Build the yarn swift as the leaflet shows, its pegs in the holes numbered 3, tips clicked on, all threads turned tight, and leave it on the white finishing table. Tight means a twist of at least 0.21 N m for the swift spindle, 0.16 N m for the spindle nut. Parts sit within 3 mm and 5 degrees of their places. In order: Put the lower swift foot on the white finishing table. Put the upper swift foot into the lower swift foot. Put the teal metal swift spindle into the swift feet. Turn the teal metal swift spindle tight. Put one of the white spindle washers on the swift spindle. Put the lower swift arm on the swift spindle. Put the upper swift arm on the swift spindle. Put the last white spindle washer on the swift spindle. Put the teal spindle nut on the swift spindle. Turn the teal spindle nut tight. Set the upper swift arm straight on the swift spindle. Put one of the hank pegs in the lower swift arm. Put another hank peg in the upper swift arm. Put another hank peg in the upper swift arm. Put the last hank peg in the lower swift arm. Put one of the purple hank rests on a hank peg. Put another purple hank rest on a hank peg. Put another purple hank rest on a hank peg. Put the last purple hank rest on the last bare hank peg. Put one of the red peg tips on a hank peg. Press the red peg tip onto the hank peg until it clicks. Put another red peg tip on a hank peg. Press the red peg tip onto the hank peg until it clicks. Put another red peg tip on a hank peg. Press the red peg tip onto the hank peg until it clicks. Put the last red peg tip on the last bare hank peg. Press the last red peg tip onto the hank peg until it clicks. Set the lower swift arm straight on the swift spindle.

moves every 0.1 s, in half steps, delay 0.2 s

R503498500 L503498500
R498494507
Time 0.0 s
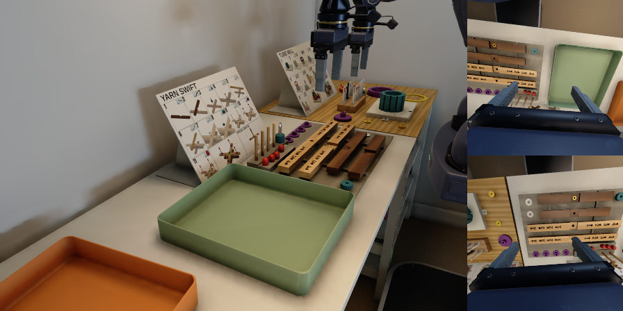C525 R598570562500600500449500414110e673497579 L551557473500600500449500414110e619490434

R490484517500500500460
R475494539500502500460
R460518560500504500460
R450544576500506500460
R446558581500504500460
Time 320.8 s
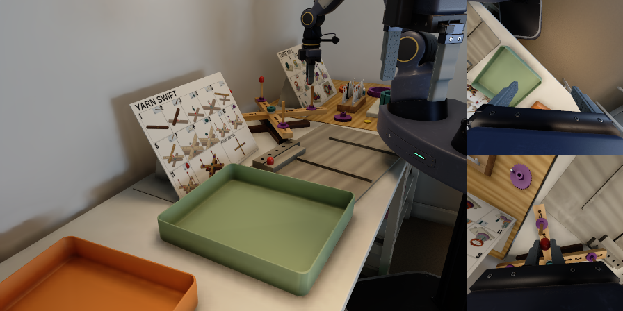C525 R565588604500600499508499400020e609476569 L559536385500600500516500401110e635470399

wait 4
R511498504
R517500510501502502500
R521500512
R521500512
hold
R506502501
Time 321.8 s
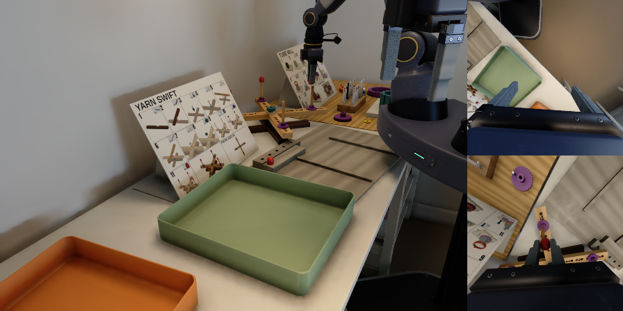C525 R568588606499600500507500400020e610475569 L559536385500600500516500401110e635470399

R503520500
R503538500
R502540499e488516524
R502526499
R502508499
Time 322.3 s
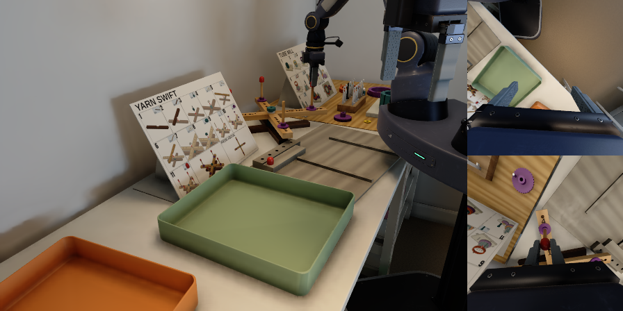C525 R569594607500600500507500400020e608477572 L559536385500600500516500401110e635470399

R502494499
R502486499
R502484499
R502488499
hold
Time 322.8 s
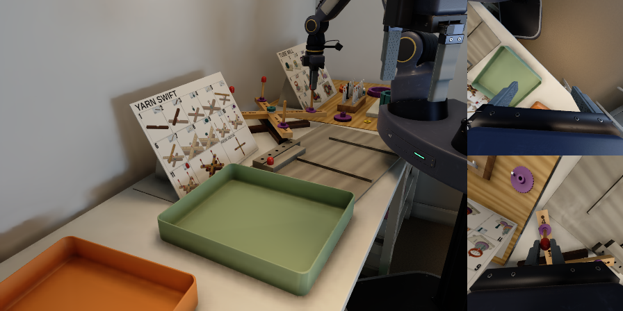C525 R569594607500600500507500400020e609477572 L559536385500600500516500401110e635470399

hold
hold
hold
hold
hold
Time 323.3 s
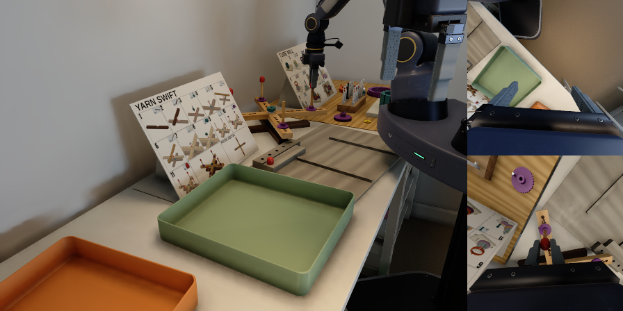C525 R569593607499600500507500400020e609477571 L559536385500600500516500401110e635470399

hold
R502498499500500500510
R502498499500500500508
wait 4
R503508500
R503526500
